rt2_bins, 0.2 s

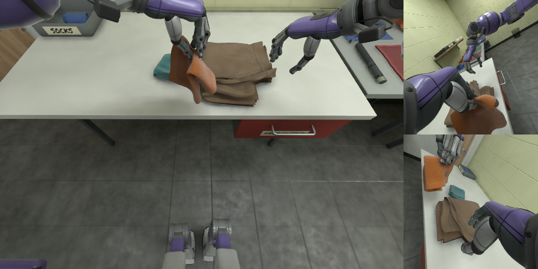R 543 -228 962, 6 6 -100, 70 71 9, 47, tips 15 16 124, 21 78 125, 4 78 125, -12 78 122. L 502 13 1023, 8 -23 -97, -33 91 -24, 3, tips 14 -33 124, 22 -51 126, 9 -51 126, -13 -47 121. Base. Head 0 62. Camera 163 0 1251, 47 0 -88, 0 -100 0

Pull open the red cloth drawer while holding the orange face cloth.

0 128 128 128 128 128 128 130 128 128 128 128 128 128 128 128 128 128 128 128 128 128 128 128 128 128 255 128 128 128 128 128 128 128 128 128 128 128 128 123 109 128 128 128
